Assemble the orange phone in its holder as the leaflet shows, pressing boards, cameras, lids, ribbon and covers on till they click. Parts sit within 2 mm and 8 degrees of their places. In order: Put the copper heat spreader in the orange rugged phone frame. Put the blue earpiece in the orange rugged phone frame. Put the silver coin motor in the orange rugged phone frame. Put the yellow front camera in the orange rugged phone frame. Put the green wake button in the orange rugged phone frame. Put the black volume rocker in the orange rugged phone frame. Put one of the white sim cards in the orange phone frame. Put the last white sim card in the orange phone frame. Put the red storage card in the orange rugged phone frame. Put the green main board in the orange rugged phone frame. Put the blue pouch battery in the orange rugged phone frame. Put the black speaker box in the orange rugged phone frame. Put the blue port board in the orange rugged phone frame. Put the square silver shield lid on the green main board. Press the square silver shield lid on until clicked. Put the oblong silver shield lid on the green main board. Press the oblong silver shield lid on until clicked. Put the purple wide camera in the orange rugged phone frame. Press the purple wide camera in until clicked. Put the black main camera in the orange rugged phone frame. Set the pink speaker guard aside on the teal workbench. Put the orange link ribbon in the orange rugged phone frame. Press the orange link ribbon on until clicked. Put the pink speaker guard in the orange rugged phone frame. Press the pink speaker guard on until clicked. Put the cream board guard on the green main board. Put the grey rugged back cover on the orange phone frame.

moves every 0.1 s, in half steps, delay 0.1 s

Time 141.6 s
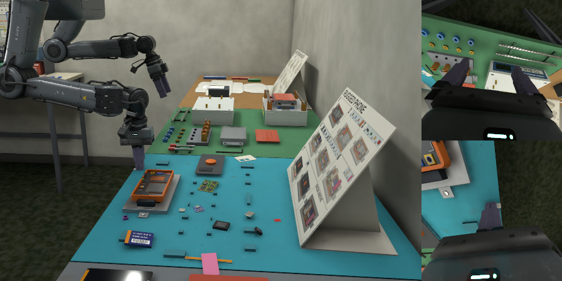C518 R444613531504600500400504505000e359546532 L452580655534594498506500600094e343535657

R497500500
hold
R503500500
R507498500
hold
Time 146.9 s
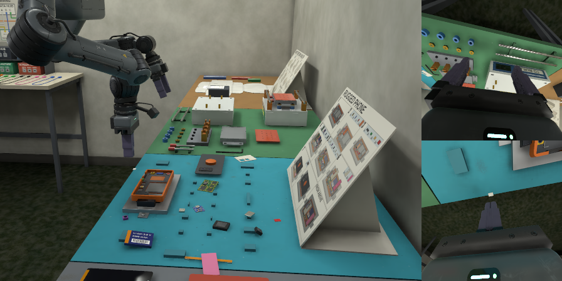C518 R437603531500600500493500400000e406511467 L452580655534594498506500600094e343534657

hold
hold
R500510500500500500519
R499524498
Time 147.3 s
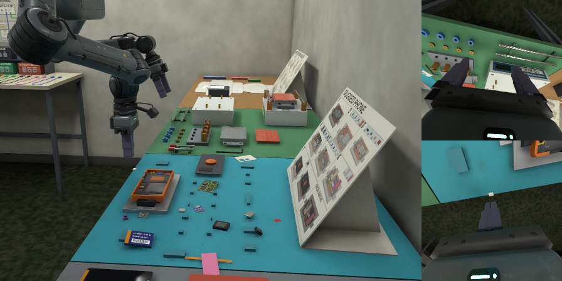C518 R437603531500600500493500400000e406511467 L452580655534594498506500600094e343535657

R497536500
R499540498
R500534500
R498524501
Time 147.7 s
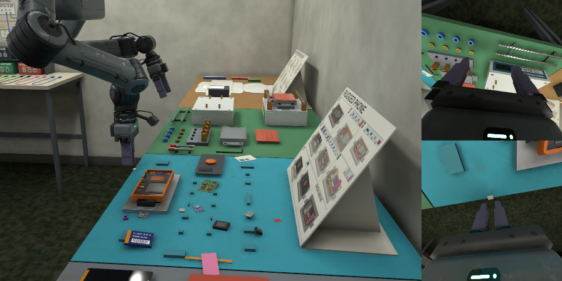C518 R436611531500600500493500400019e405514469 L452580655534594498506500600094e343535657

R498514501
R500510500
R504504499
hold
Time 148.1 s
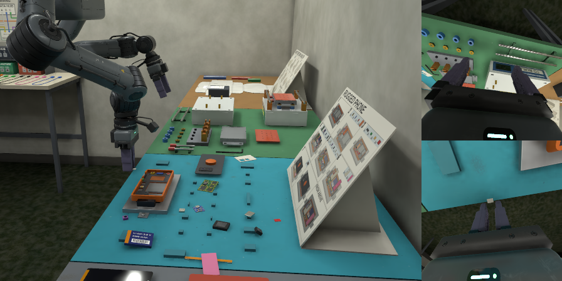C518 R436614531500600500493500400019e405515469 L452580655534594498506500600094e343535657

R504500499
hold
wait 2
R503500500500500500497
hold
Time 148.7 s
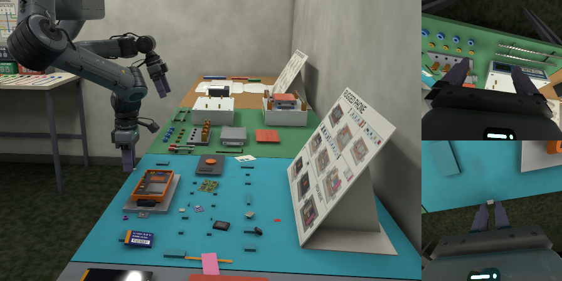C518 R437614531500600500493500400019e405515469 L452580655534594498506500600094e343535657

hold
R503500500500500500497
hold
R501500502500500500497
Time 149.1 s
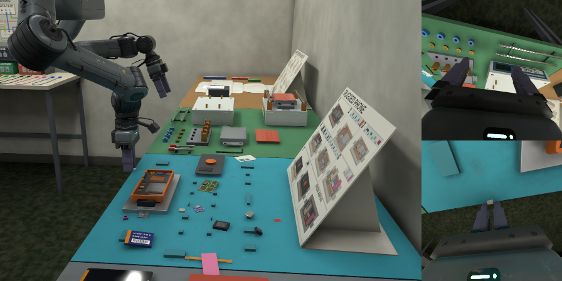C518 R437614531500600500493500400015e405515469 L452580655534594498506500600094e343535657

hold
R501500502502500499497
hold
hold
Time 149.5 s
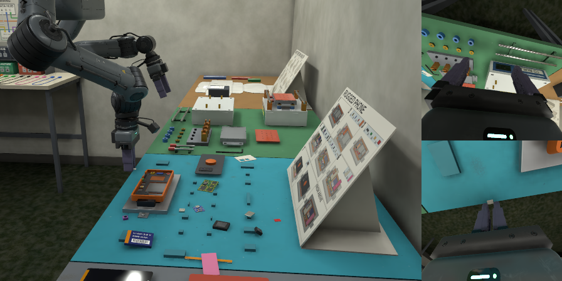C518 R437614531500600500492500400012e405515469 L452580655534594498506500600094e343535657

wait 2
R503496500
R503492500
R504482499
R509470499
